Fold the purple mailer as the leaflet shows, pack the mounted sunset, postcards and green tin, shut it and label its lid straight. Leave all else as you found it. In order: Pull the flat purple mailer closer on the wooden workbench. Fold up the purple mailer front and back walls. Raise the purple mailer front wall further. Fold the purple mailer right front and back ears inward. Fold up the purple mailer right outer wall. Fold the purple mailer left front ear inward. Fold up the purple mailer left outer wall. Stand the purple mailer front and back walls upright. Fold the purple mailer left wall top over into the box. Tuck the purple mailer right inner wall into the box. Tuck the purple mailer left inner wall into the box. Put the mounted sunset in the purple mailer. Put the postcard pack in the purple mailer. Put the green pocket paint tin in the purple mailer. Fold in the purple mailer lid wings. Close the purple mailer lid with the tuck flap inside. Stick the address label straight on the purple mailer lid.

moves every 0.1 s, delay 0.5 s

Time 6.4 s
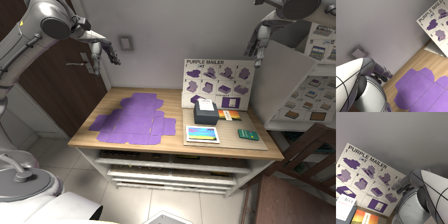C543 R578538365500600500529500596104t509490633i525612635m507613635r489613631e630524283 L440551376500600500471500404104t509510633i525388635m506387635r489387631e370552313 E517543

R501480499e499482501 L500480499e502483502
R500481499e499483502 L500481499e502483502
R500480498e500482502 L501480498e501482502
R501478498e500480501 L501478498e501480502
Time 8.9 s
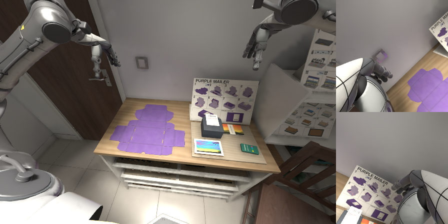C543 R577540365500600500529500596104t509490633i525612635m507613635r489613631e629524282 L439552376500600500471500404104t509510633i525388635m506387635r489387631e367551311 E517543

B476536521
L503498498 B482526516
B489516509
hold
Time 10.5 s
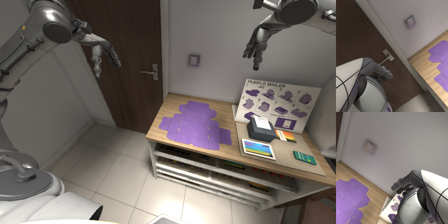C543 R578540365500600500529500596104t509490633i525612635m507613635r489613631e631524283 L440553376500600500471500404104t509510633i525388635m506387635r489387631e370551312 E517543

E435527
E440525
hold
hold
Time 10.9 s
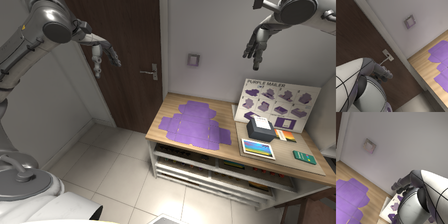C543 R578540366500600500529500596104t509490633i525612635m507613635r489613631e630524283 L439553376500600500471500404104t509510633i525388635m506387635r489387631e369551311 E517543

hold
hold
hold
hold
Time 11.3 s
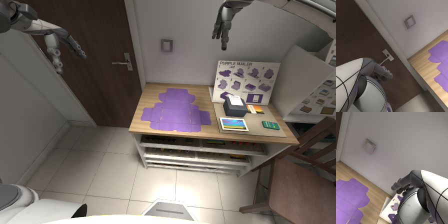C548 R546538381500600500507500600104t509490633i525612635m507613635r489613631e615522312 L408551360500600500493500400104t509510633i525388635m506387635r489387631e354550281 E504548

hold
R505519502499500500500t500502501i500498501m500497500r500497500 L512516508499500500500t500498501i500503501m500503500r500503500
R509539506t500508502i500496501r500495500 L522533518t500492502i500505501r500505500
R511547509498500500500t500501500i500499500m500499500r500499500 L528540524498500500500t500499500i500501500m500501500r500501500
R512546509t500502500i500499500m500497500r500498500 L528539524498500500500t500498500i500502500m500503500r500502500
R511545507498500501500t500502499m500495500r500496500 L527539522499500500500t500498499i500504499m500505500r500504500
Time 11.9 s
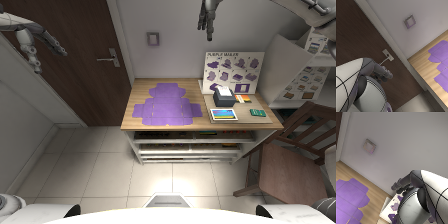C550 R537538383500600500501500600104t509490633i525612635m507613635r489613631e610522319 L401550354500600500499500400104t509510633i525388635m506387635r489387631e352549273 E500550

R510544505498500501500t501504500i500500499 L526538520499500500500t501496500i500505500r500505500
R510545505498500500500t501504500i500498498m500495500r500495500e506523498 L526538520499500500500t501496500i500504500m500505500r500505500
R510546506t500505501i500503499m500498500 L526539521499500500500t500494501i500503501m500502500r500506500
R510545507499500500500t501521501i500497500m500494500 L526540522499500500500t501479501i499512501m500506500
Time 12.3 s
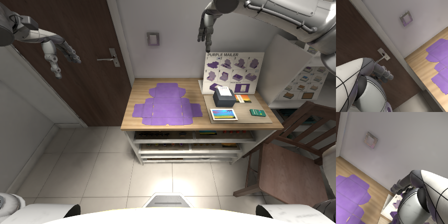C550 R539551386501600498501502600097t509495634i525606637m506610635r489609631e613530319 L408562361500600497499497400098t509505634i525392636m506390635r489390631e355556281 E500550

R510545507498500500500t500502500i500505499m500498500r500498500 L526539523499500500500t500499500i500502500m500502500r500502500
R510545507498500501500t500500499i500500499m500495500r500495500 L526539522499500500500t500501499i500501499m500505500r500503500
R510545507499500501500t500497499i500498499m500495500r500495500 L526539521499500500500t500503499i501500499m500505500r500505500
R509545507499500500500t500501499i500492499r500495500e500521498 L526539521499500500500t500499499r500505500
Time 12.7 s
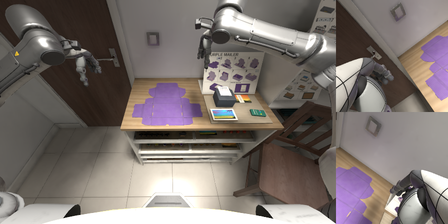C550 R543571389500600494501506600090t510498634i524603638m506605635r489605631e617540318 L419579371500600494499494400091t510502634i525396635m506395635r489395631e362566291 E500550

R509545506498500500500t501503500i500490500m500495500r500495500e498520499 L526539522499500500500t501497500i500505500m500505500r500505500
R510544507t501504500i501491500m500495500r500495500 L525540522499500500500t501496500i500505500m500505500r500505500
R510545507499500500500t501504500i501497500m500495500r500495500 L525540522499500500500t501495500i500505500m500505500r500505500
R509545507498500500500t501504500i500497500m500495500r500495500 L526539522499500500500i500505500m500505500r500505500
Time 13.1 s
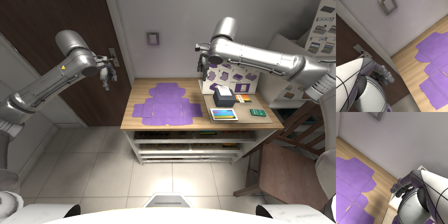C550 R547592393500600491501509600081t511505635i524605636m506601635r489602631e618551316 L430597381500600491500491400079t511495635i524401636m506399635r489400631e372577300 E500550

R509542506t501504500i500496500m500496500r500496500 L524536520499499500500t501496500i500504500
R505525503500500500500r500497500 L514522512t500490500i500506500m500503500
R502507500t500505500i500498500m500498500 Lt500499500i500501500m500501500
Rt501516498i499493499m500495499 L499499498t500501500
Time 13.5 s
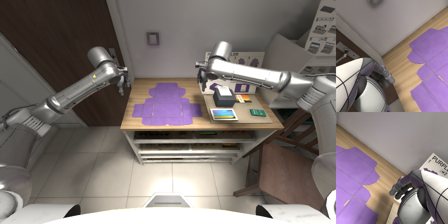C550 R552612396500599488501512599070t512508634i525594636m506594635r489595631e618560315 L441614391500599488500488401070t512493634i525406635m506406635r489406631e384585307 E500550

Rt500499500i500499500m501500500
Rt499496500m500501500 Lt500501500
hold
R500502500t500499500i500499500m500499500r500498500 L500502500t500498500i500502500m500502500r500502500
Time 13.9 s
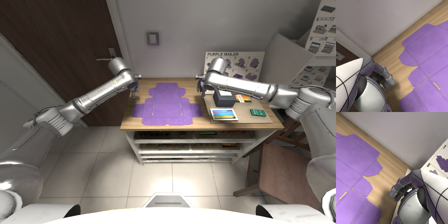C550 R555629399500599486500514599060t512513634i525589636m506589635r489590631e616569314 L450629398499599485500485401058t513486634i525412635m506411635r489411631e395591312 E500550

R499514502 L499515502t500496500m500501500
R497528504t500502500 L498528504t501486498i499508499m500504499r500504500
R497535506t500501500r500497500e487516503 L497535506t500498500i500502500m500503500r500502500
R498535506t501510499i500494499m500497499r500495500 L498536506t500495500i500504500r500505500
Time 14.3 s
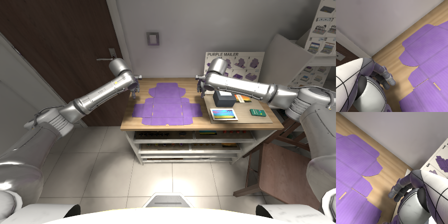C550 R555629399500599486500514599055t513516634i525587636m507587635r489589631e617569315 L451629399500599486500486401059t512487634i525412635m506412635r489411631e395592313 E500550

R499535506t500501500i500498500m500499500r500499500 L498536505t501484497i500510499m500507499
R498534505t500503500i500496500m500496500r500497500 L498533505t500500501i500502500m500502500r500502500
R499523503t500510499i500494499 L498523503t500496500i500503500m500503500r500501500
R500514499t502527494i499485497m500492499 L500514500t498510502i500495501m500499501
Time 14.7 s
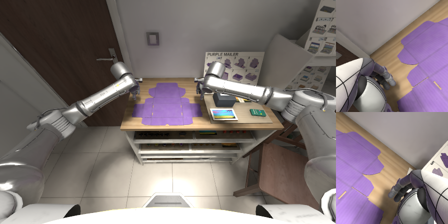C550 R554635400500599486500514599055t513515634i525586636m507586635r489587631e614573315 L450635400500599486500486401051t513482634i525415635m506413635r489413631e396594312 E500550

R499509498t500499500i500501500m500499500 L500509498
R500507499 L500507498
R500504499t497484503 L500504499t500502500
R500501499
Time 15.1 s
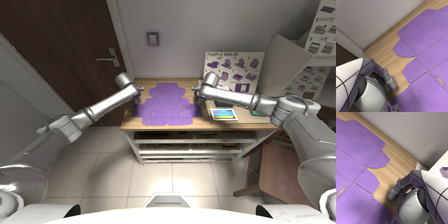C550 R553651403500599486500514599048t513519634i525583636m507584635r489584631e609581316 L449651403500599485500485401032t515470633i525424635m506419634r489418631e400600310 E500550

hold
hold
R500501496i500503501 L500501495
R500501491500499500500 L500502490i501498500
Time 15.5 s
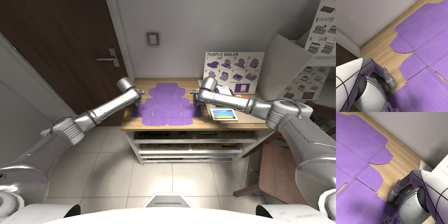C550 R553657404500599486500514599037t515527633i525579635m507581635r489582631e607584315 L449657404500599486500486401044t514479635i524419635m506419635r489418631e402602309 E500550

R500501482 L500502481e491503492
R500502473499500500500i501500500 L500502473
R500502469i501498500 L500502470i500502500
R501502470i500497500e513501490 L499502471i500503500
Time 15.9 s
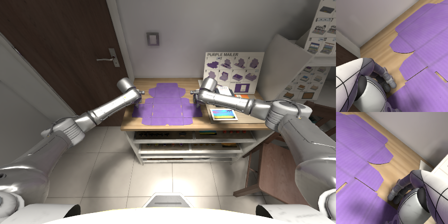C550 R553657404500599487500513599044t514520634i525580635m507581635r489582631e607584316 L449657404500599487500487401044t514479634i524419635m506419635r489418631e402602309 E500550

R501502470e512500491 L500502471
R500502470i500497499 L500502471
R500502470i500496499 L500502471498501500500i499503500
R500502470 L500502471
